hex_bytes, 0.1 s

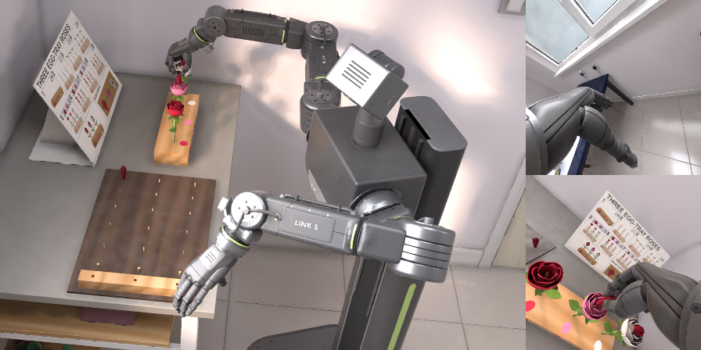R -129 1178 1808, 0 100 0, -100 0 9, 6, tips 13 30 104, 20 46 105, 5 52 105, -9 35 47, -18 35 43. L -12 1049 878, 0 100 0, 80 0 60, 81, tips 13 10 103, 18 -89 104, 3 -90 105, -11 -90 102, -24 -88 86. Base. Camera 1402, 6 65 76, 100 -10 0

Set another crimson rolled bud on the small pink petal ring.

8047FF830800800800FFF800800800800800800800800800800800800800800800800800800800800800000800800800800800800800800800800800800800800800800800800
